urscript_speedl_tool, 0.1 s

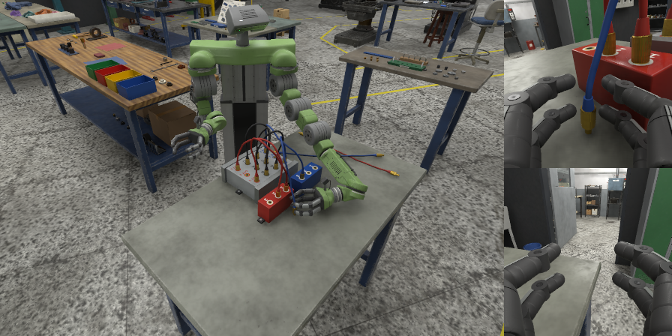R -287 655 979, -47 6 -88, -88 -3 47, 55, tips 18 -35 147, 18 35 146, -18 35 146, -18 -35 146. L 162 800 819, -97 10 -23, -21 15 97, 26, tips 18 21 146, 18 -21 146, -18 -20 147, -18 21 147. Base. Camera 852, 0 60 80, 100 1 0

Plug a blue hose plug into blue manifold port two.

speedl(in_tool([0.000, 0.000, 0.000, 0.00, 0.00, 0.00]), a=5) # right
rq_move(145) # right
set_thumb([0.000, 0.000, 0.000]) # right
set_index([0.000, 0.000, 0.000]) # right
set_middle([0.000, 0.000, 0.000]) # right
set_ring([0.000, 0.000, 0.000]) # right
speedl(in_tool([0.000, 0.000, 0.000, 0.00, 0.00, 0.00]), a=5) # left
rq_move(220) # left
set_thumb([0.000, 0.000, 0.000]) # left
set_index([0.000, 0.000, 0.000]) # left
set_middle([0.000, 0.000, 0.000]) # left
set_ring([0.000, 0.000, 0.000]) # left
set_base([0.000, 0.000, 0.00])
